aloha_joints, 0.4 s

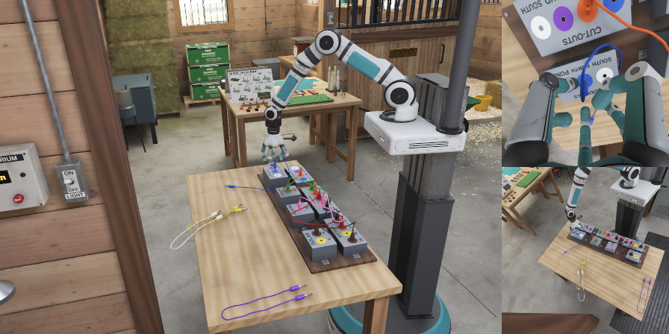R joints 25 50 97 0 33 -55, 561 -227 125, 0 0 -100, 87 50 0, 45, tips 0 -30 147, 26 -9 108, 18 25 147, -18 25 147, -26 -8 109. Torso joints 882. Base. Camera 685 1480 891, 0 -91 -42, -100 3 -5
[0.428, 0.867, 1.697, 0.006, 0.575, -0.954, 0.29, 0.000, -0.030, 0.147, 0.026, -0.009, 0.108, 0.018, 0.025, 0.147, -0.018, 0.025, 0.147, -0.026, -0.008, 0.109, 0.882, 0.000, 0.000, 0.000]

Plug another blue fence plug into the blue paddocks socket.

[0.428, 0.867, 1.697, 0.006, 0.575, -0.953, 0.14, 0.000, -0.014, 0.148, 0.026, -0.009, 0.108, 0.011, 0.015, 0.148, -0.011, 0.015, 0.148, -0.026, -0.009, 0.109, 0.882, 0.000, 0.000, 0.000]
